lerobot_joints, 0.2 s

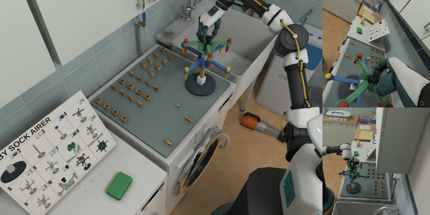R joints -1 125 48 158 -91 -65, 386 -615 1163, 0 0 -100, 81 59 0, 30, tips 15 24 124, 24 69 125, 6 69 125, -10 40 66, -21 39 59. Torso joints 232. Base. Camera 463 367 1901, 8 -61 -79, -99 -13 0
{"j1.pos": -1.4, "j2.pos": 125.3, "j3.pos": 47.9, "j4.pos": 157.8, "j5.pos": -90.8, "j6.pos": -65.5, "grip.pos": 31, "thumb_x.pos": 15.0, "thumb_y.pos": 23.8, "thumb_z.pos": 124.3, "index_x.pos": 24.2, "index_y.pos": 68.7, "index_z.pos": 124.9, "middle_x.pos": 6.0, "middle_y.pos": 68.7, "middle_z.pos": 125.0, "ring_x.pos": -9.7, "ring_y.pos": 40.4, "ring_z.pos": 66.0, "little_x.pos": -20.9, "little_y.pos": 39.4, "little_z.pos": 59.4, "t1.pos": 231.9, "forward.pos": 0.0, "left.pos": 0.0, "turn_left.pos": 0.0}

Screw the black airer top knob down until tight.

{"j1.pos": 1.1, "j2.pos": 124.4, "j3.pos": 50.7, "j4.pos": 155.2, "j5.pos": -88.7, "j6.pos": -62.0, "grip.pos": 29, "thumb_x.pos": 15.0, "thumb_y.pos": 21.8, "thumb_z.pos": 124.3, "index_x.pos": 24.2, "index_y.pos": 65.8, "index_z.pos": 124.9, "middle_x.pos": 6.0, "middle_y.pos": 64.7, "middle_z.pos": 125.0, "ring_x.pos": -9.7, "ring_y.pos": 40.1, "ring_z.pos": 65.4, "little_x.pos": -21.6, "little_y.pos": 39.5, "little_z.pos": 59.0, "t1.pos": 231.9, "forward.pos": 0.0, "left.pos": -0.1, "turn_left.pos": 0.0}
